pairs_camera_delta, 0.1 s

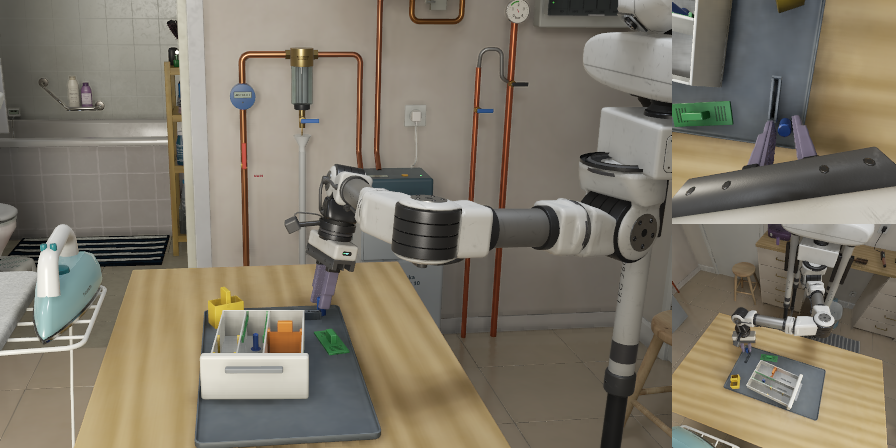R -28 141 1544, -21 96 18, -46 -26 85, 24. Camera 604, 1 -96 -28

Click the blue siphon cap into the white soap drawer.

position x=+0 y=+0 z=+0 grip=-15
